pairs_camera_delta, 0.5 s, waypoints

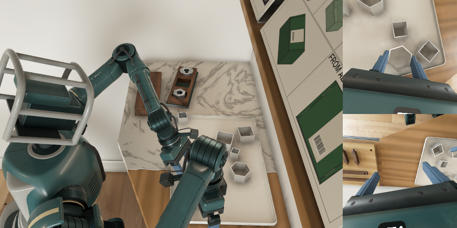R 73 237 861, 0 76 65, -27 -63 73, 110. L 56 190 1205, 44 81 39, -44 57 -69, 53. Base. Camera 986, 0 -76 -65

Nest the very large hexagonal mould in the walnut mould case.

R: position x=+0 y=+0 z=+0 | L: position x=-3 y=-93 z=+15 rotation rx=+0.0 ry=-5.5 rz=-4.5 grip=-9
